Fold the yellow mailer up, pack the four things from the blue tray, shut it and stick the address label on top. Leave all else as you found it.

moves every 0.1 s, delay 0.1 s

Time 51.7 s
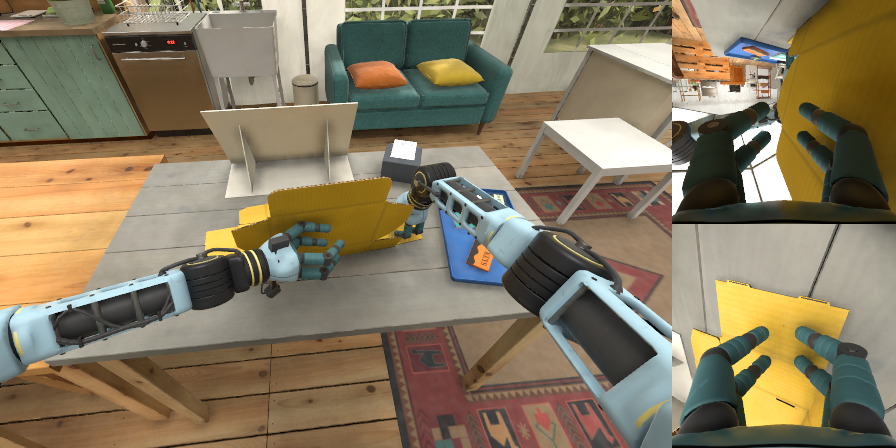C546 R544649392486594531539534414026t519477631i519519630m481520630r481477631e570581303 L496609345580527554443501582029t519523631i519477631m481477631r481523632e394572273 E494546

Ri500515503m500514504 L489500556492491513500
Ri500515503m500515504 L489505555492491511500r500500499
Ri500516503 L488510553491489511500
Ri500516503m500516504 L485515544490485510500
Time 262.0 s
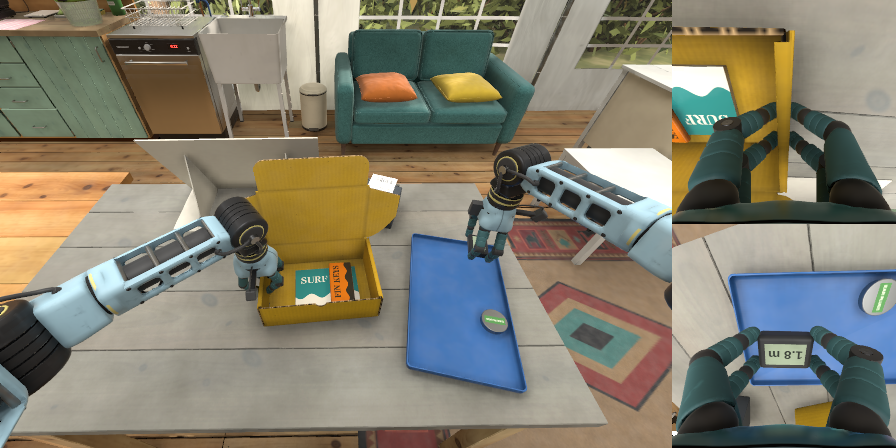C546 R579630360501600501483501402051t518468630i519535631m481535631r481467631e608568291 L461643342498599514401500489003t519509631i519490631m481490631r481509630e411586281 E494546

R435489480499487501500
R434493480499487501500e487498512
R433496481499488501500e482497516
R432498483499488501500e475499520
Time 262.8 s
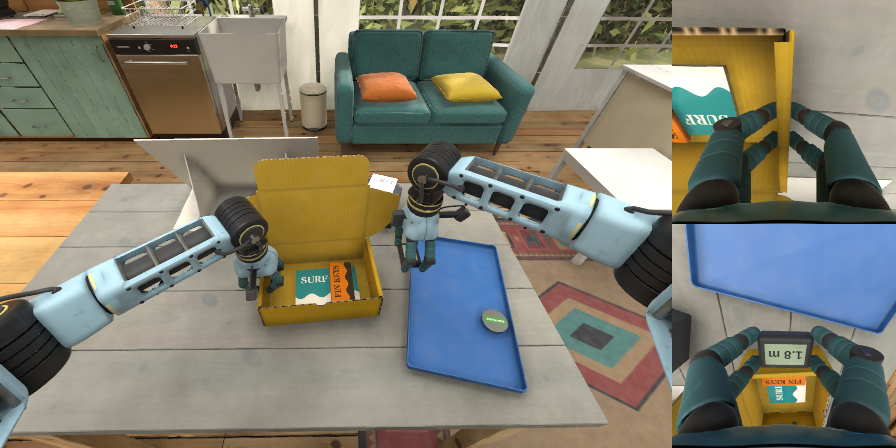C546 R535626348501600500507500400052t518468630i519536631m481535631r481467631e593569302 L461643342498599514401500489003t519509631i519490631m481490631r481509630e411586281 E494546

R431502497500498501500
R431502497
R431502498500498501500
R432504498
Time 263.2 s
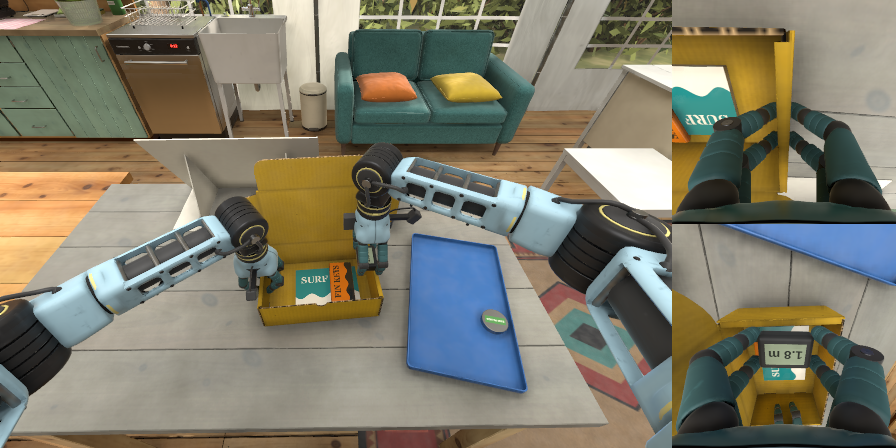C546 R512626346501600499509499400052t518468630i519536631m481535631r481467631e576570308 L461643341498599514401500489003t519509631i519490631m481490631r481509630e411586281 E494546

R438512498
R447524498501499500500
R465542499
R482556501
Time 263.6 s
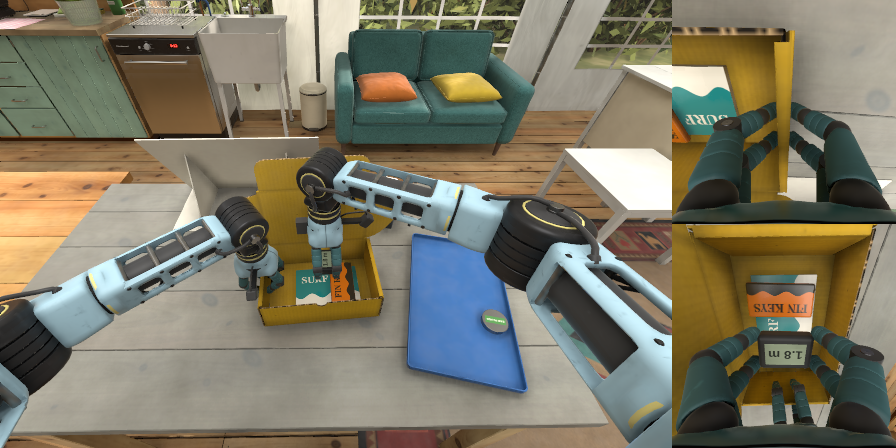C546 R492630345501600499511499401052t518468630i519536631m481535631r481467631e558572309 L461643341498599514401500489003t519509631i519490631m481490631r481509630e411586281 E494546

R496557501
R501549501t500512498i500478496m500479496r500520496
R502531502t500504499i500492499m500493499r500507499
R501517502t500499500i500501500m500501500r500499500
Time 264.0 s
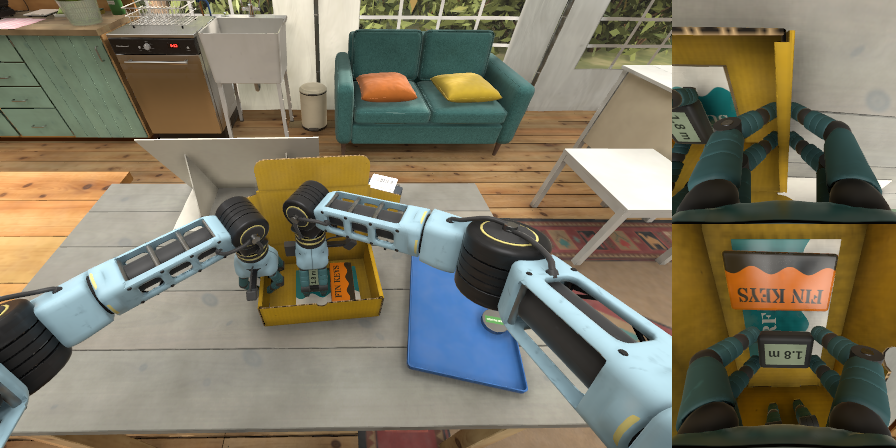C546 R489647345501600499511499401052t518468631i519536631m481535631r481466631e554579307 L461643341498599514401500489003t519509631i519490631m481490631r481509630e411586281 E494546

Rt500497500i500503500m500503500r500497500
R502504501t500496500i500505500m500505500r500495500
Rt500491500i500507500m500507500r500492500
Rt500493500i500507500m500507500r500492500
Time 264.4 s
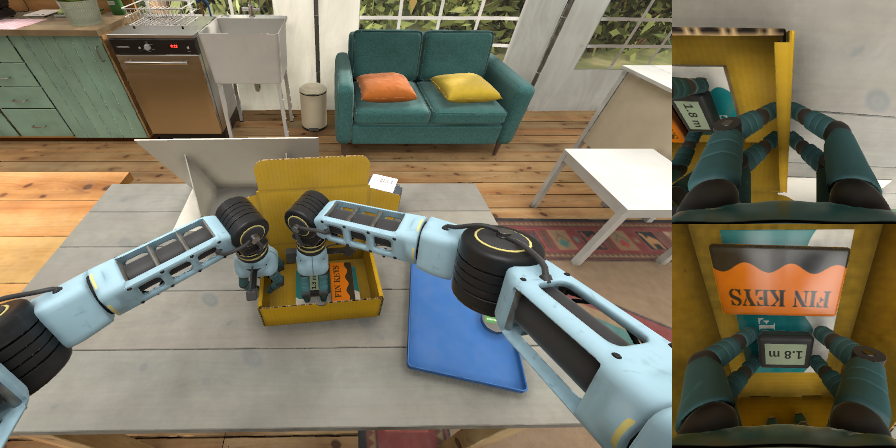C546 R489649345500600500511500401060t518464631i519540631m481538631r481464631e554579307 L461643342498599514401500489003t519509631i519490631m481490631r481509630e411586282 E494546

Rt500496500i500506500m500507500r500492500
Ri500504500r500494500
Rm500504500
hold
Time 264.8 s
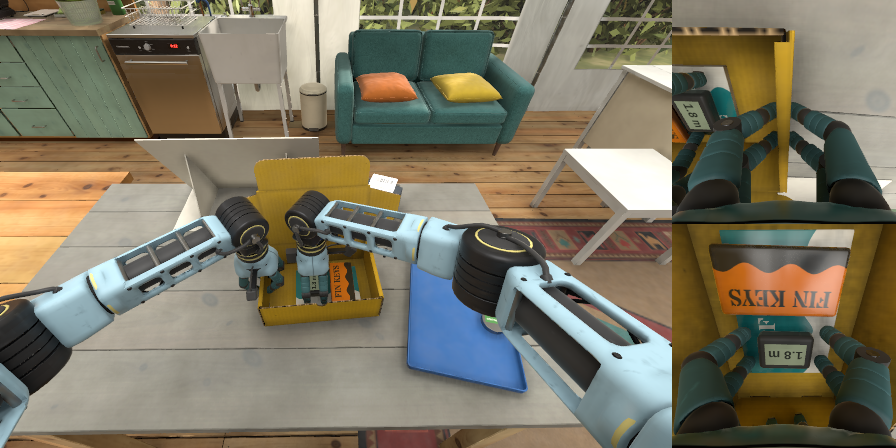C546 R489649345500600500511500401072t518458631i519546631m481545631r481456631e554580307 L461643342498599514401500489003t519509631i519490631m481490631r481509630e411586282 E494546

Ri500501500m500501500
Ri500497500m500498500r500500501
Rt500504500i500495500m500495500r500505500
Rt500507500i500489500m500489500r500512500
Rt500499500i500497500m500497500r500503500
Ri500498500
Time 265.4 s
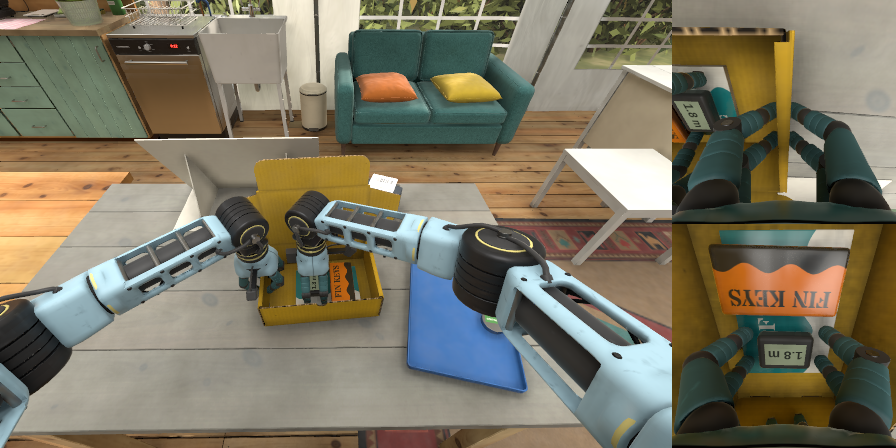C546 R489649345500600500511500401062t518463631i519541631m481540631r481460631e554579307 L461643342498599514401500489003t519509631i519490631m481490631r481509630e411586282 E494546

Ri500501500
Rr500497500
R502491502t500502500i500499500m500499500r500499500
R502470501
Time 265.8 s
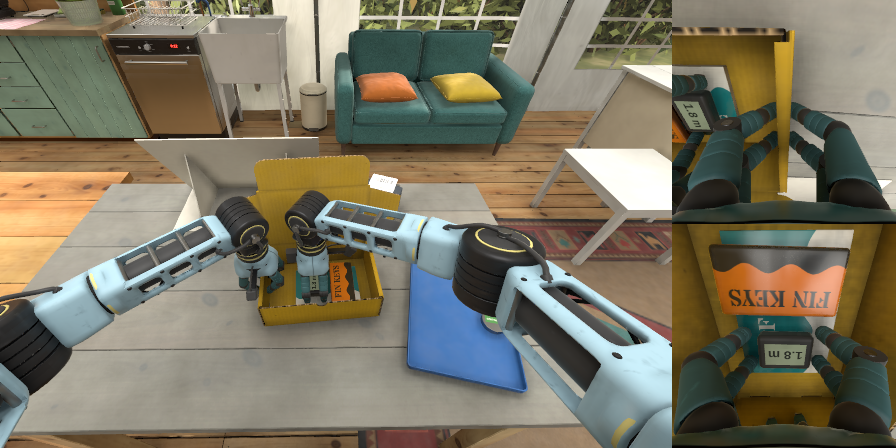C546 R489649345500600500511500401066t518458631i519540631m481540631r481460631e554579307 L461643342498599514401500489003t519509631i519490631m481490631r481509630e411586282 E494546

R504449501t500503500i500496500m500496500r500504500
R507439500t500508500i500488499m500488499r500513499
R521447501t500504500i500495500m500495500r500505500
R540465502499501500500t500500501i500501500m500501500r500499500
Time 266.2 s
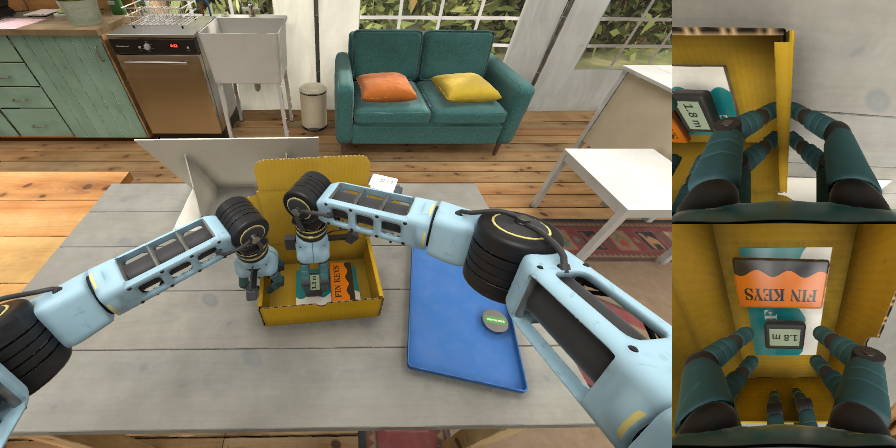C546 R490633345500600501511501401054t518464631i519534631m481534631r481466631e560572309 L461643342498599514401500489003t519509631i519490631m481490631r481509630e411586281 E494546

R557483502499502500500
R567493503499503500500t500498500
R571497502499503500500
R572499502499503500500
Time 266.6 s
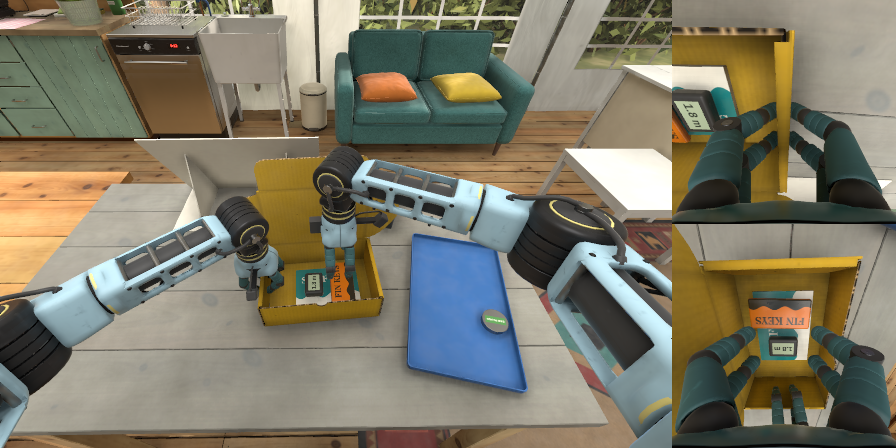C546 R507626345500600501509501400058t518463631i519537631m481537631r481463631e578570308 L461643341498599514401500489003t519509631i519490631m481490631r481509630e411586281 E494546

R572500501498503499500
R571501500498503499500
R571501498499503499500 Lt499477488i501538470m501538471r501463470
R570502493499504500500
